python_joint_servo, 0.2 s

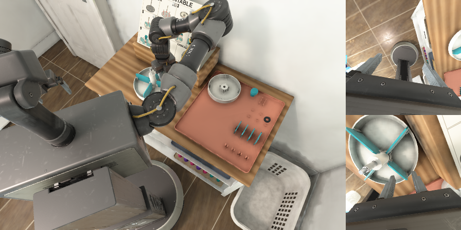R joints 113 55 -127 124 -68 1 -37, 419 -378 140, 0 0 -100, 20 -98 0, 44. L joints 122 19 -94 131 -74 27 -155, 371 110 312, 0 0 -100, 0 -100 0, 110. Torso joints 753. Base. Camera -242 -226 1003, 44 -11 -89, -35 -93 -6
right.servo_j([1.967, 0.967, -2.216, 2.156, -1.187, 0.016, -0.651])
right.gripper.move(0.044)
left.servo_j([2.135, 0.323, -1.643, 2.287, -1.285, 0.470, -2.698])
left.gripper.move(0.110)
torso.move(0.753)
base.move(0.000, 0.000, 0.000)

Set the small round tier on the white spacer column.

right.servo_j([1.910, 1.104, -2.217, 2.105, -1.198, -0.040, -0.850])
left.servo_j([2.132, 0.322, -1.644, 2.290, -1.284, 0.467, -2.695])
torso.move(0.755)
